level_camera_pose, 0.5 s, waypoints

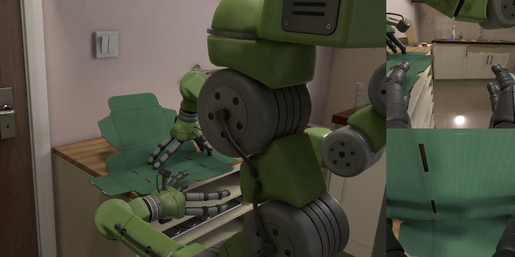R -17 459 1152, -12 98 17, -78 1 -63, 126, tips 19 -102 126, 18 108 123, -18 101 130, -18 -102 129. L 47 438 917, 75 -1 66, 66 0 -75, 126, tips 18 74 146, 18 -74 147, -18 -74 147, -18 74 146. Base. Camera 1327, 1 29 96, 100 -5 0
R496615538488598517422501437126t500500500i500500500m500500500r500500500 L512610479575499566566500425126t500500500i500500500m500500500r500500500 B500500500

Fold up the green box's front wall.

R496618537487598516422500437126t501505502i500497499m500502498 L507598485575509566566500425088t500476505i500534506m500534506r500466506
